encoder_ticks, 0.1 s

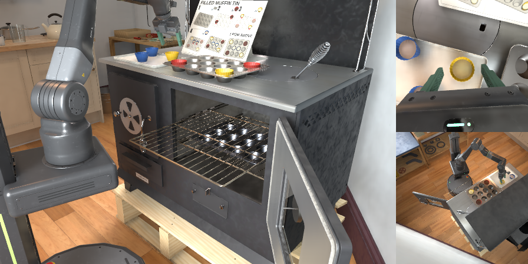R joints -42 39 58 -3 58 7, 615 398 1087, 35 25 -90, 58 -81 0, 82. Torso joints 431. Base. Camera -34 -954 1294, 46 79 -40, 86 -51 0
1570,2488,2709,2013,2706,2132,82,431,0,0,2048

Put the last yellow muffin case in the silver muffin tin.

1571,2499,2716,2012,2688,2133,82,431,0,0,2048
